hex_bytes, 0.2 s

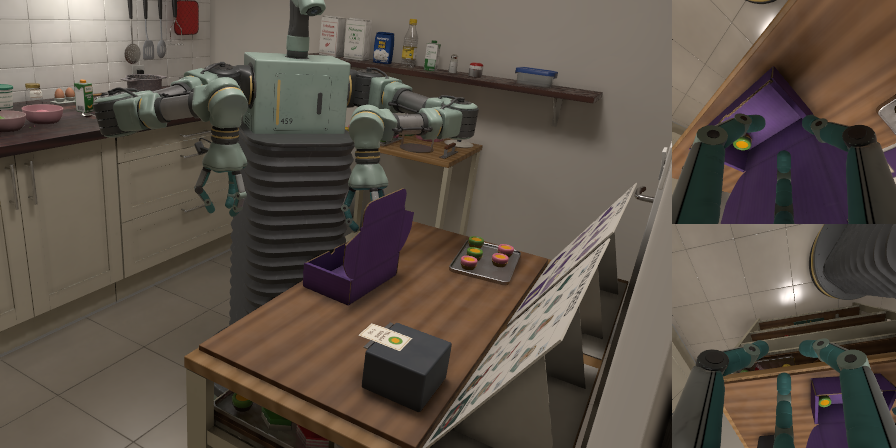R -214 463 1234, 0 100 0, 95 0 32, 42, tips 0 -29 147, 25 14 147, -25 15 147. L 120 510 1302, 11 97 -20, 71 6 70, 49, tips 0 32 147, 28 -16 147, -28 -16 146. Base. Camera 1454, 3 37 93, 100 -8 0

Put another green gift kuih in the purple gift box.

800800800800800800B5280080080080080080080080080082DABC81779884E900A8F800800800800800800800800800800800800
